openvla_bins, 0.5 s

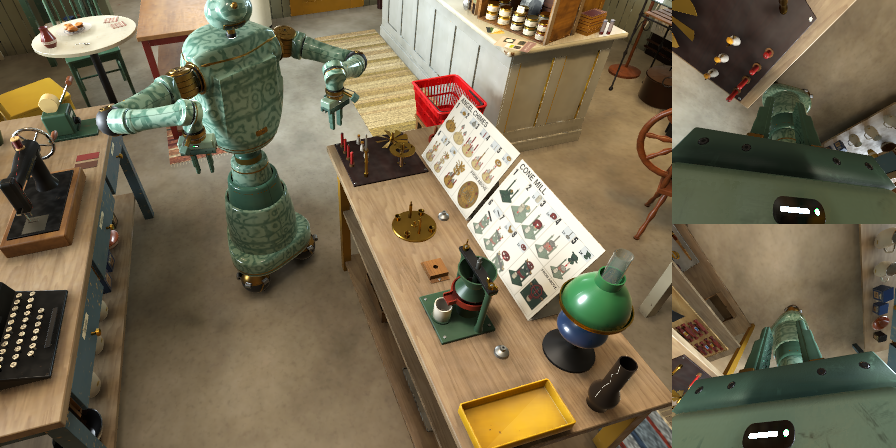R -431 -182 1513, 4 71 70, -100 9 -4, 34. L 0 -387 1776, 3 71 70, -67 53 -52, 28. Base. Camera 1174, -4 -72 -69

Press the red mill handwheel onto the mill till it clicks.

128 128 128 128 128 128 78 128 128 128 128 128 128 65 129 161 120
